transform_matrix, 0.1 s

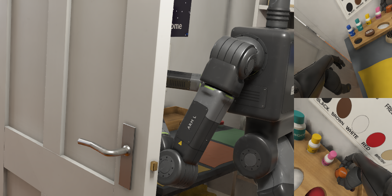R 666 -173 47, 2 -1 -100, 100 4 2, 27, tips 15 26 124, 24 66 125, 6 68 125, -11 43 56, -22 42 51. L 418 221 101, 0 0 -100, -100 -7 0, 57, tips 15 -11 124, 24 -83 125, 6 -83 126, -10 -40 66, -21 -39 60. Base. Camera -520 1343 537, 57 -80 -20, -80 -59 8
right matrix: -0.045 0.999 0.017 0.666 0.999 0.045 -0.006 -0.173 -0.006 0.017 -1.000 0.047; gripper: 0.027; thumb: 0.015 0.026 0.124; index: 0.024 0.066 0.125; middle: 0.006 0.068 0.125; ring: -0.011 0.043 0.056; little: -0.022 0.042 0.051
left matrix: 0.072 -0.997 0.000 0.418 -0.997 -0.072 0.000 0.221 0.000 0.000 -1.000 0.101; gripper: 0.057; thumb: 0.015 -0.011 0.124; index: 0.024 -0.083 0.125; middle: 0.006 -0.083 0.126; ring: -0.010 -0.040 0.066; little: -0.021 -0.039 0.060
base: 0.000 0.000 0.000

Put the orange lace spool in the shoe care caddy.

right matrix: -0.044 0.999 0.017 0.666 0.999 0.045 -0.005 -0.173 -0.006 0.017 -1.000 0.047; gripper: 0.026; thumb: 0.015 0.025 0.124; index: 0.024 0.067 0.125; middle: 0.006 0.069 0.125; ring: -0.011 0.044 0.055; little: -0.021 0.041 0.051
left matrix: 0.072 -0.997 0.002 0.418 -0.997 -0.072 0.001 0.221 -0.001 -0.002 -1.000 0.101
